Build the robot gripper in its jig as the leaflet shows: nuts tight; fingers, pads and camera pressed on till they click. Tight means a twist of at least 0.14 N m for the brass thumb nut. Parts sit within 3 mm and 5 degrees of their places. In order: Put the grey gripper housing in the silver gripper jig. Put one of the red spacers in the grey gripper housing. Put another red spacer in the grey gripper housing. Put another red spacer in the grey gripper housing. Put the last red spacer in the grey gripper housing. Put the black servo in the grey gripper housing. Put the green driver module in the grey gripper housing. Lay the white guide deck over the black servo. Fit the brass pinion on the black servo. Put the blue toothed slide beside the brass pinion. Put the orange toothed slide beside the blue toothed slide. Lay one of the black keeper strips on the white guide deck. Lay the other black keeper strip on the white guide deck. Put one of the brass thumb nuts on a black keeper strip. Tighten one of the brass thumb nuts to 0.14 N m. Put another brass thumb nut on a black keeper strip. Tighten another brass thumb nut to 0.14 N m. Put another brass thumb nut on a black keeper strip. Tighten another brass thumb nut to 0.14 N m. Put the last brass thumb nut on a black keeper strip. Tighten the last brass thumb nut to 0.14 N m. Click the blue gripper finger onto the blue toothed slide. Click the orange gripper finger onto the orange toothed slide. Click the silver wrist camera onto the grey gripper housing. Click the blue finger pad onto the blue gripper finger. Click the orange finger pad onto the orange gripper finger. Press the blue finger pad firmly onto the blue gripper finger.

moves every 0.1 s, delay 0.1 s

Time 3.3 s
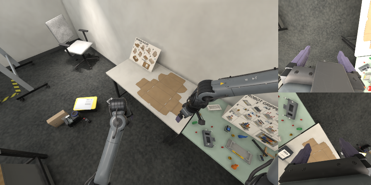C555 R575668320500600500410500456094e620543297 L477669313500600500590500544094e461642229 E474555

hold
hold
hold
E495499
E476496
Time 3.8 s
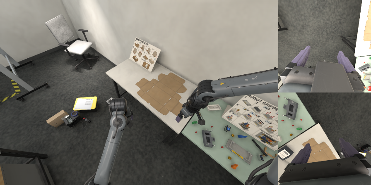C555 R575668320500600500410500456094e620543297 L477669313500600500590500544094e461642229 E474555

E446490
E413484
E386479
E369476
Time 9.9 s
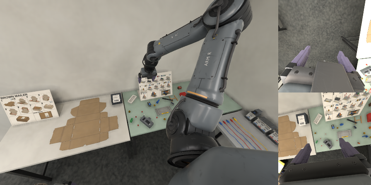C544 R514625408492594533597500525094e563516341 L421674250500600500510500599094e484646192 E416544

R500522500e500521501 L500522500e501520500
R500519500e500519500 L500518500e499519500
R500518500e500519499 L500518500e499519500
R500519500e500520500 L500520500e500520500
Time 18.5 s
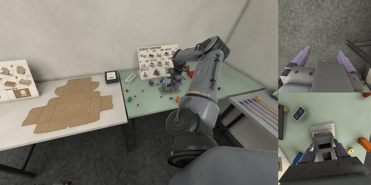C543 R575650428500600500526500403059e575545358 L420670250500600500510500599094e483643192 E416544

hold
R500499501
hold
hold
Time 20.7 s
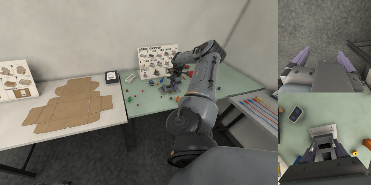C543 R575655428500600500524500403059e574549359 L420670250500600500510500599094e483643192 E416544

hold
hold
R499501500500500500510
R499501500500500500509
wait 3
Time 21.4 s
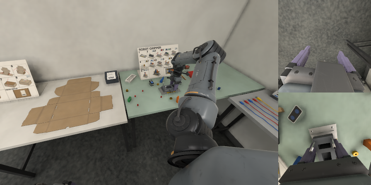C543 R575655428500600500524500403059e574549359 L420670250500600500510500599094e483643192 E416544

R500501500
R501495500
R501483500
R500472499
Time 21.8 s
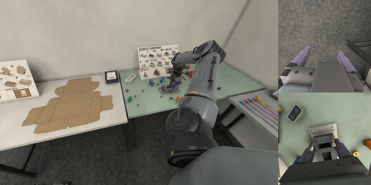C543 R575655428500600500524500403068e574549359 L420670250500600500510500599094e483643192 E416544

R497463498500501500500
R489463491500503500500
R477471480500506500500
R467478472500508500500e514483482
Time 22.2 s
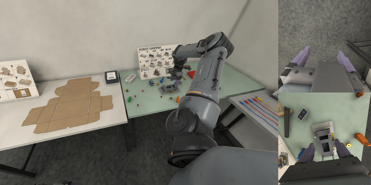C543 R573640427500600500522500402068e575539355 L420670250500600500510500599094e483643192 E416544

R464481469499509500500
R463485468499509500500
R463491468499509500500
R466503471499508501500
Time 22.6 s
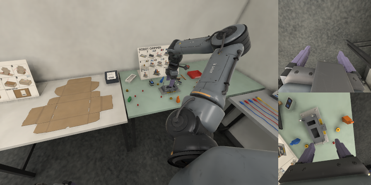C544 R558631413501600500509500400068e581532347 L420670250500600500510500599094e483643192 E416544

R474518478500507501500
R484527486500504500500
R493528493499502500500
R498526498
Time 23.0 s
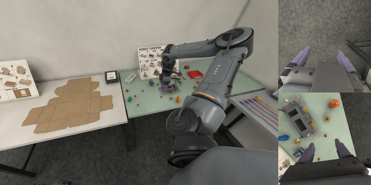C543 R546637403501600501499501400068e583535347 L420670250500600500510500599094e483643192 E416544

R500525500
R500524500
R500521500
R500514500
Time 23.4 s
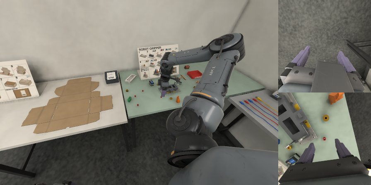C543 R546649403500600500499500400068e583540351 L420670250500600500510500599094e483643192 E416544

R500506501
hold
hold
hold
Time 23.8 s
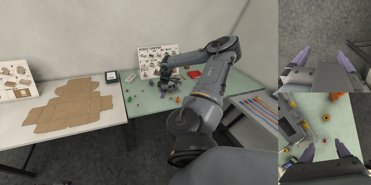C543 R546653403500600500499500400068e582542352 L420670250500600500510500599094e483643192 E416544

hold
R500500500500500500460
R500500500500500500460
R500500500500500500460
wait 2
R500500500500500500462
hold
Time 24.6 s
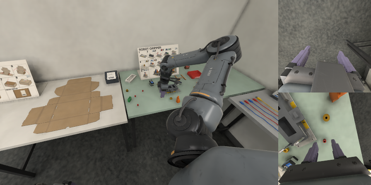C543 R546653403500600500499500400038e582542352 L420670250500600500510500599094e483643192 E416544

hold
hold
hold
R500504500
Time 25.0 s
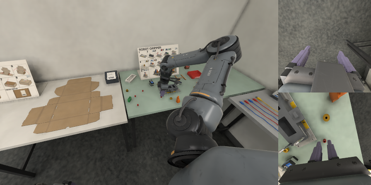C543 R546653403500600500499500400021e582542352 L420670250500600500510500599094e483643192 E416544

R500511500
R500516500
R501516500
R501512500
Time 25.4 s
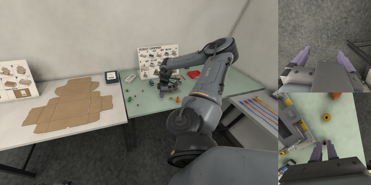C543 R546658403500600500499500400021e581544353 L420670250500600500510500599094e483643192 E416544

R500506501
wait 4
R500500500500500500479
hold
hold
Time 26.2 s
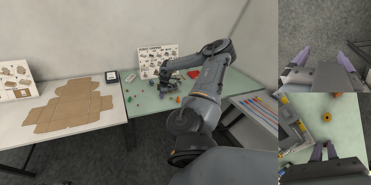C543 R546660403500600500499500400021e581546354 L420670250500600500510500599094e483643192 E416544

hold
hold
hold
R500495500
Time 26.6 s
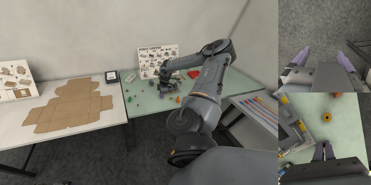C543 R546660403500600500499500400011e581546354 L420670250500600500510500599094e483643192 E416544

R500485500
R501475503
R502466507
R503461513
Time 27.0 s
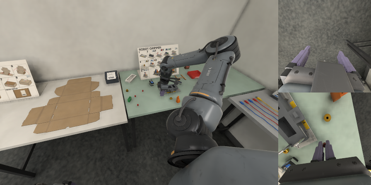C543 R546652404500600500499500400011e581542352 L420670250500600500510500599094e483643192 E416544

R505461520
R507465527
R508474535
R508486538
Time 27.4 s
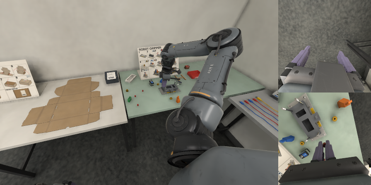C543 R549636414500600500499500400011e579536351 L420670250500600500510500599094e483643192 E416544

R508499535
R507508527
R504513515501500500500
R502512506
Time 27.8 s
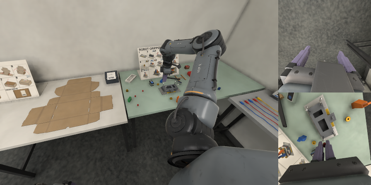C543 R552636428500600499499499400011e569539358 L420670250500600500510500599094e483643192 E416544

hold
R500502500
hold
hold
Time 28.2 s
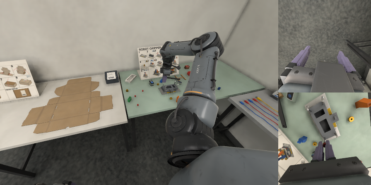C543 R552638429500600500499500400011e569541359 L420670250500600500510500599094e483643192 E416544

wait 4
R501502499
R501503499
hold
R500502500
